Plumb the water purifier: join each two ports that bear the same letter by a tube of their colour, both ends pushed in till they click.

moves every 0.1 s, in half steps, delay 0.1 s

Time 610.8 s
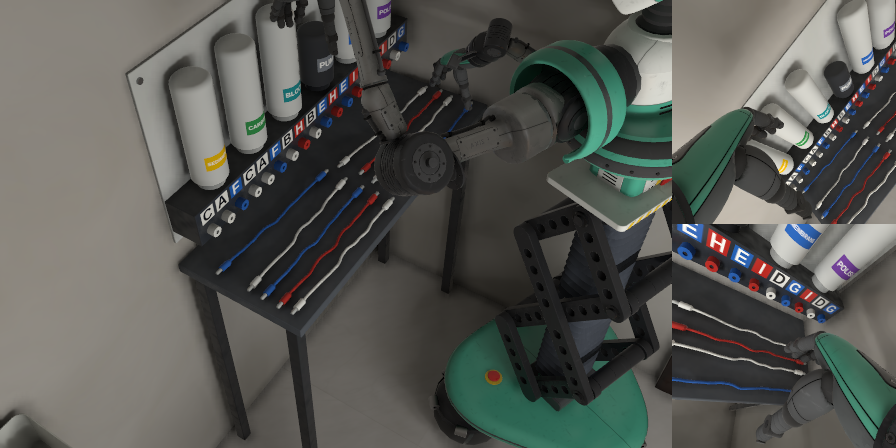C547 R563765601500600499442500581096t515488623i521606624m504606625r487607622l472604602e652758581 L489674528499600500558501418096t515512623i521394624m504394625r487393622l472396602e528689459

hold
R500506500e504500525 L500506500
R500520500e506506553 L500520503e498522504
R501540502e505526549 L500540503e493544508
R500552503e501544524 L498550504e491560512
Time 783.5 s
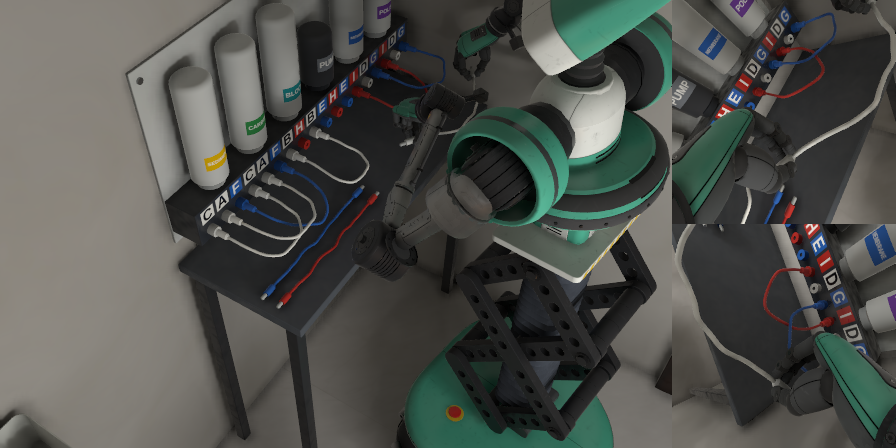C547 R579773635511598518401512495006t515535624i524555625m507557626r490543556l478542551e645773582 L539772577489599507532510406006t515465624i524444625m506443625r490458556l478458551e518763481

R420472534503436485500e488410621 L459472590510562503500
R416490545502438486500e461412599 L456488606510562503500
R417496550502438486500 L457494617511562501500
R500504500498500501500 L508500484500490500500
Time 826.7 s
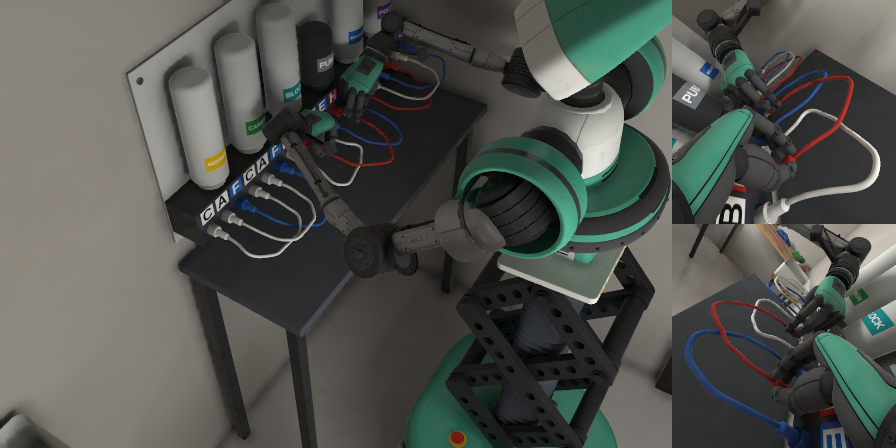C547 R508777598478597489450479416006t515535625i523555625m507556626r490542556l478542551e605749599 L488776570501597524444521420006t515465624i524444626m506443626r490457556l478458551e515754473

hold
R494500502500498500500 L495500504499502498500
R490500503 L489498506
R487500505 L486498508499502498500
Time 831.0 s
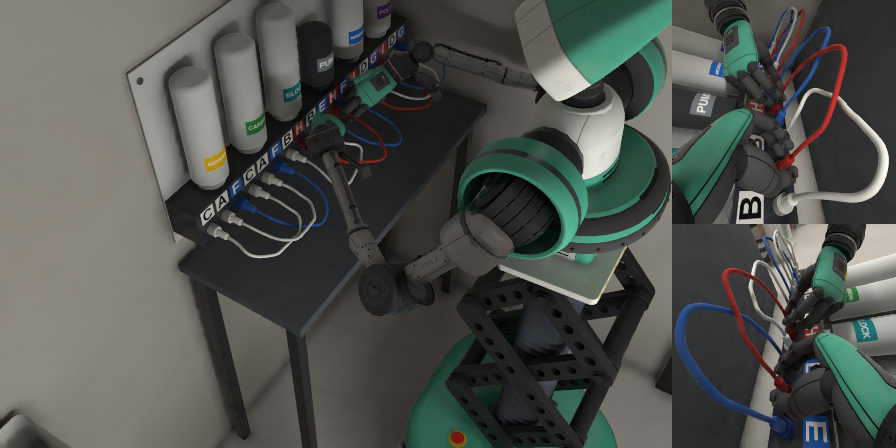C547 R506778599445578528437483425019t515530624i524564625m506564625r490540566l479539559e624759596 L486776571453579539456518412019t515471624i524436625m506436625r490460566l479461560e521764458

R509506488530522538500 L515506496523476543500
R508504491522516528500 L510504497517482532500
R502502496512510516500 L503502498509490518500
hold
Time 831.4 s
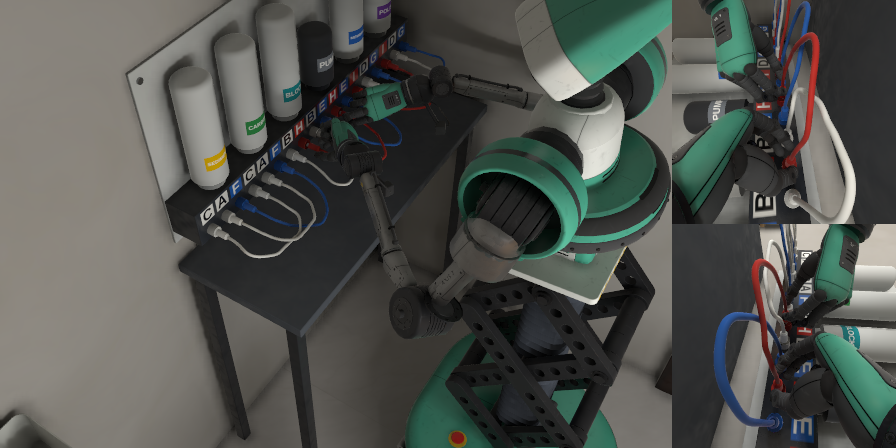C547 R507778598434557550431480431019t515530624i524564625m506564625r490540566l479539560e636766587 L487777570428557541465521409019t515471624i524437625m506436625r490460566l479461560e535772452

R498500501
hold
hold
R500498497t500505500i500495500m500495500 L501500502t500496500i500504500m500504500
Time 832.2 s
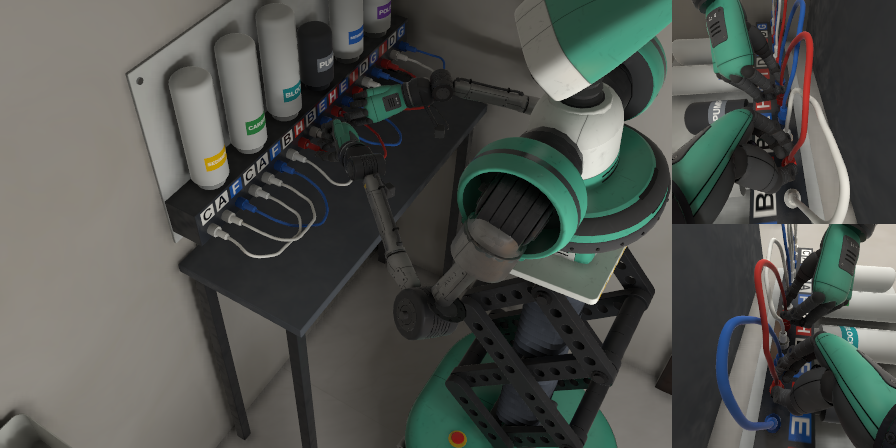C547 R507778598434555551430480431008t515535625i524559626m506559625r490540566l479539560e637767585 L487777571427556540465520409011t515467624i524441625m506440625r490460566l479461560e537773452

Rt500505500i500494500m500495500 Lt500496500i500504500m500504500
Rt500506500i500494500m500499500 Lt500496500i500504500m500504500
Rt500507499i500494499 Lt500495500i500504500m500499500
Ri499494498m500498499 L500500500t500495500i500505500m500499500
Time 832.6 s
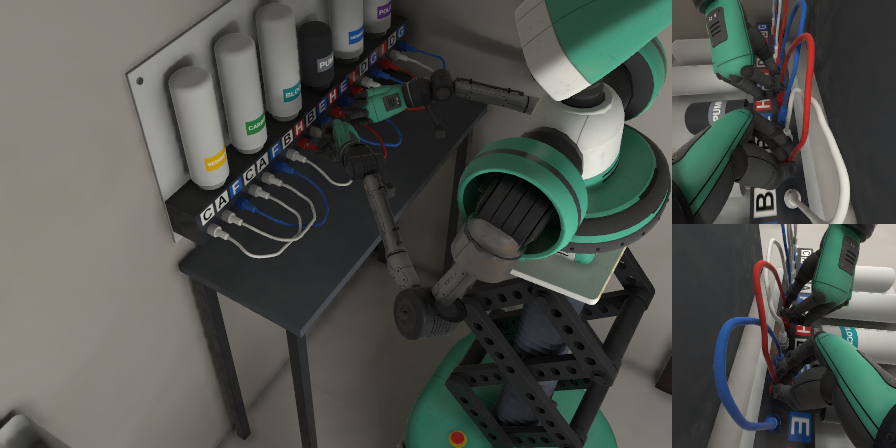C547 R507778598434555551430480431002t516537626i525554627m506556626r490540566l479539560e637767585 L488777571427556540465520409004t515464625i524446625m506443626r490460566l479461560e537773452

Rt500513496i498493498m500494498r500500499l500500499 Lt500494500i499505500
R497500505t500512496r500501498l500500498 L494500502t499492499i499506499
R493502511 L485500504t500487496i498506498m500505498
R485502520m499494498 L473500508t503466484i495517493m499515493r500500497l500500498
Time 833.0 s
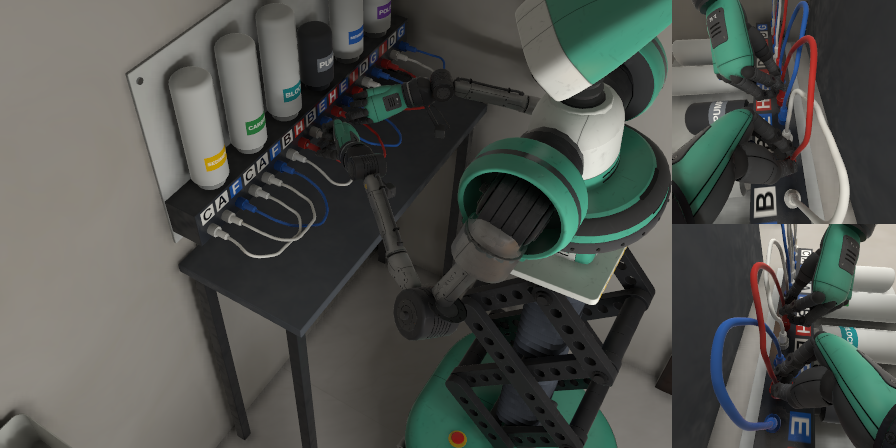C547 R507777598434556551430480431001t516537626i524552626m507555626r490540565l479539558e637767585 L488777571427556540465520409003t516463626i525447626m506442625r490460566l479461560e537773452

R475504527r500500499 L464502513t505456475i493522489m498519489
R471504531 L458504515t503460480i493519491m498516492r500500497l501500497e485490517
R467506533 L455506517t501468484i492518492m499504498r500500497
R467508536 L452504517t500475489i494517494m500496504r500500497l500500498
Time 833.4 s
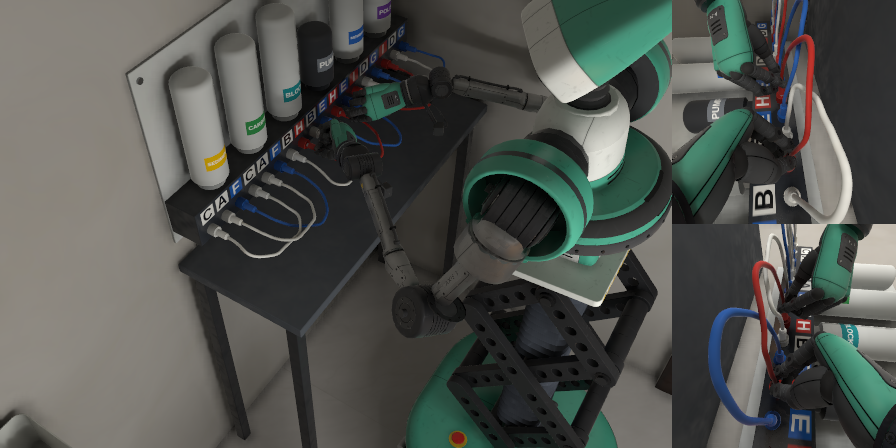C547 R506777599434556550430480431000t517537626i525552626m506551625r490541564l479539558e635766587 L486777571428556541464520409000t517458624i526446627m505458617r490460563l479461557e535772453

R468508537 L451506515t500480492i496515495m500494504r500499498l500499498
R471508531 L456506519t500486495i498512496m501492505
R467508526501502502500 L461510525t498491497i497509497m501492504r500499500
R476508518 L472508519r500500502l500501501
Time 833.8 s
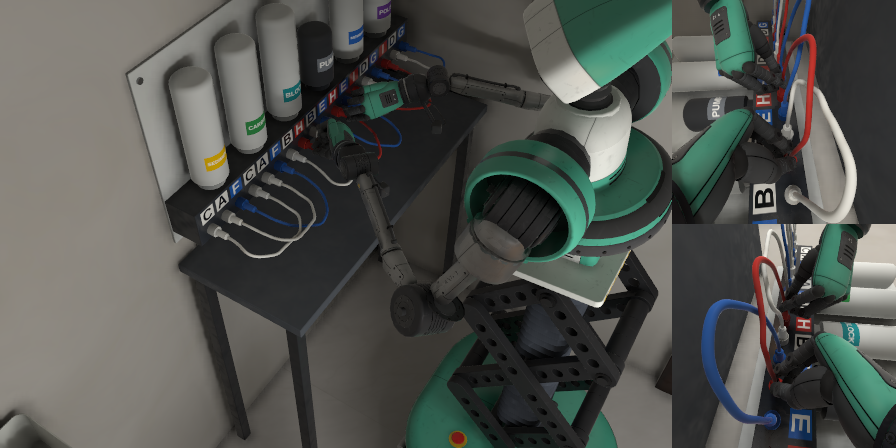C547 R505777600434556550431480431000t518539625i526554627m506549624r490541563l479539558e633765588 L485777571428557541464521409000t517459625i526446627m506453621r490459561l479460555e534771453

R487508513 L479506512
R488508514 L480506510
L480506510
R487506515
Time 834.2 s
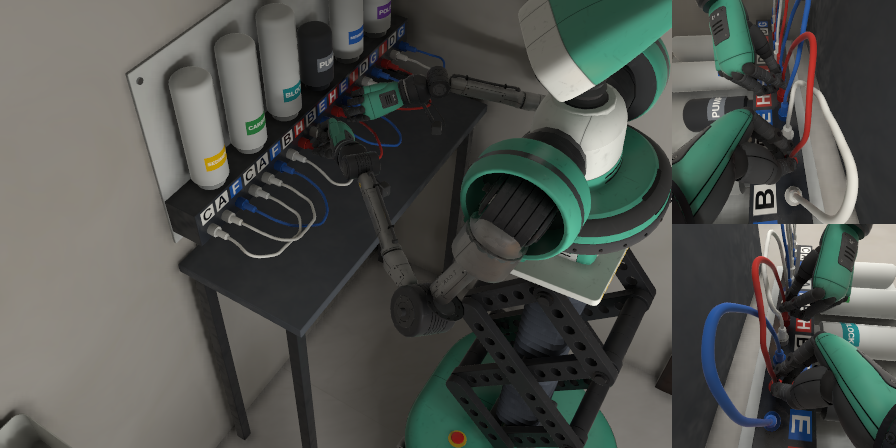C547 R505777600434556550431480431000t517539625i525554627m506549624r490541563l479539558e634766587 L485777571428556541465520409000t517460625i526448626m506451622r491459562l479461556e535772453

hold
hold
R493498511t499509497i498495498m500502500e498504494 L485498507t499492497i497505498m500495502r499500501l500500501
R501488504t498499499i499504499m501511501r500500501l500500501 L494488499t498503499i499496500m500488503r500500502l500500502
R513472497t498487499i500514499m501520501r500500502l500500502 L505472491t498515499i500485500m500480503r500500502
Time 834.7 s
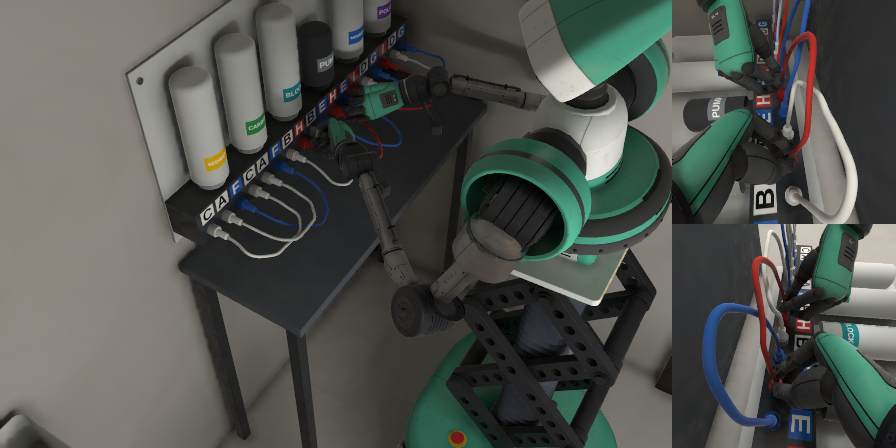C547 R506777600434556550430480431000t517539625i525554627m506549624r490541563l479539558e635766587 L485776571428556540465520409000t517460625i526447626m506450622r490459563l479461556e535772453

R531454488t499482499i500517499m500520501 L521452478t499519500i500482500m500480503r500500502l500500502
R560438483t500484500i499515499r500500502 L537430456i499484498m500486501r500500502
R579430484t500492500 L545428434i498492499m500494500
R577440488m500502500 L540440431l501500501
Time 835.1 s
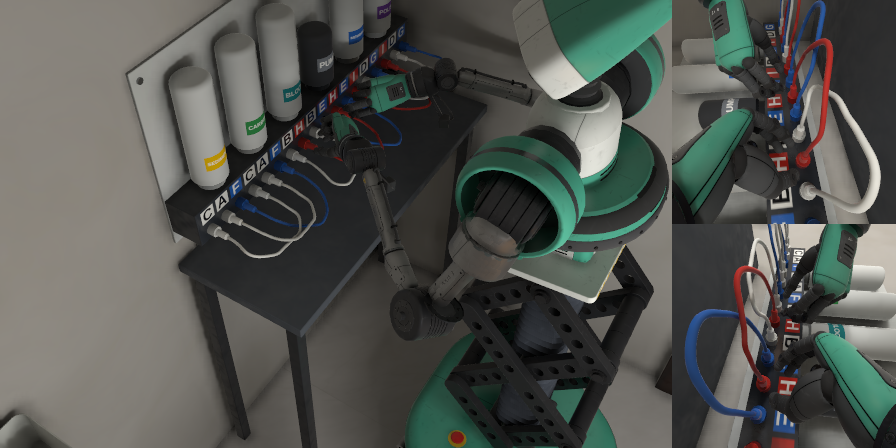C547 R511770599434556551430479431031t515524624i525570626m506571625r490540566l478539559e640765587 L489769567427556540465520409032t515476625i525430626m506429625r490459565l478461559e536773450

R562462492e558478503 L531462443i499501500
R536484497e536488500 L515482468i500501500
R514494499e514496499
Re502500499 L499502498
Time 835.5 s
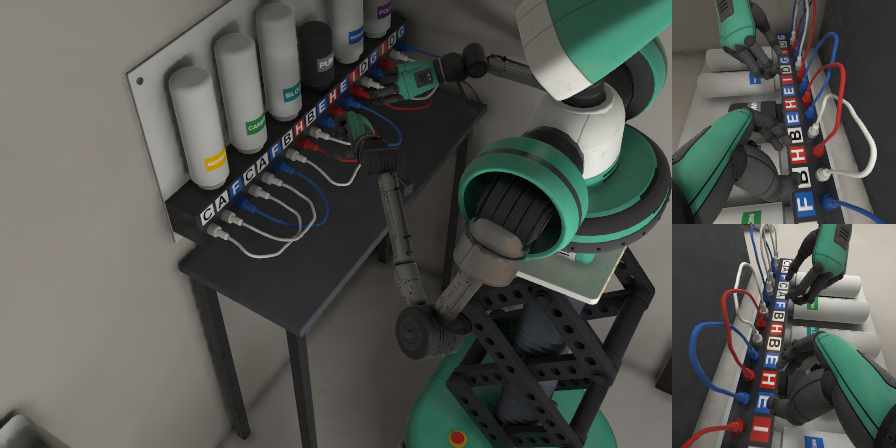C547 R524761597434555551430480431037t515521624i524573625m506573625r490540566l478539560e652760588 L495760555427555541465521409037t515479625i524427625m506427625r490459566l479461559e537772441

Lm500501500
hold
hold
hold
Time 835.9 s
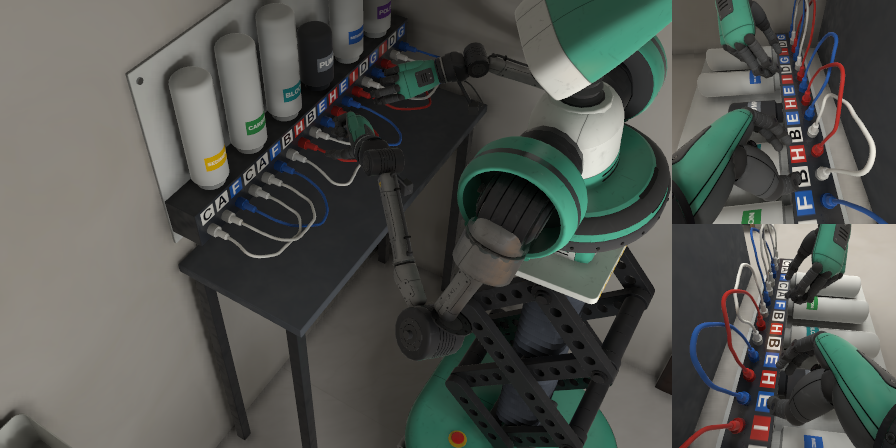C547 R524760597434556551430480431037t515521624i524573625m506573625r490540566l478539560e652760588 L495760555427556540465520409036t515479625i524428625m506428625r490459566l479461559e537772441

hold
hold
hold
hold
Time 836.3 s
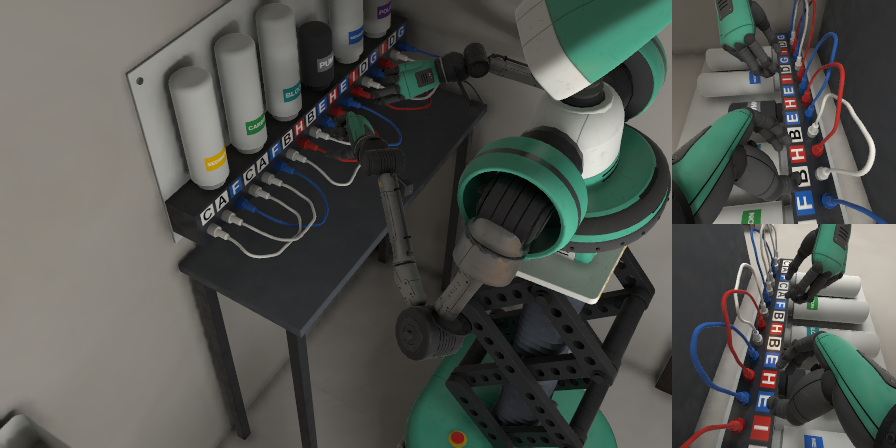C547 R524761597434556551430480431037t515521624i524573625m506573625r490540566l478539560e652760588 L495760555427556540465520409036t515479625i524428625m506428625r490459566l479461559e537772441

hold
hold
hold
hold
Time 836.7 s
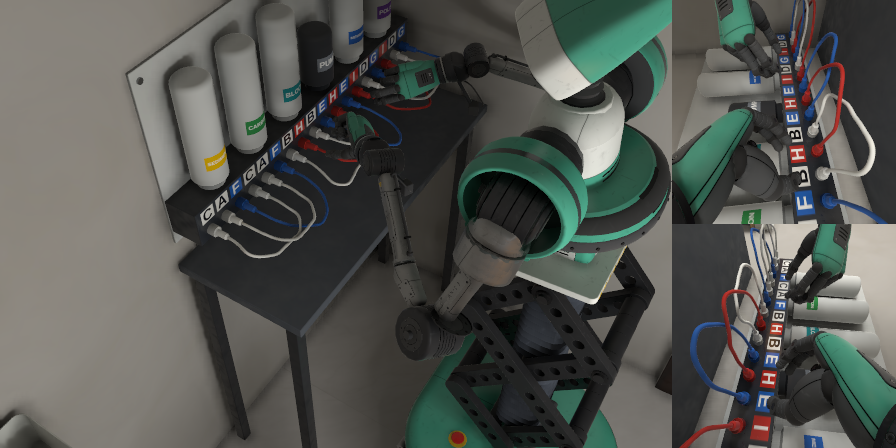C547 R525760597434556551430480431037t515521624i524573625m506573625r490540566l478539560e652760588 L495760555427556540465520409036t515479625i524428625m506428625r490459566l479461559e537772441

done
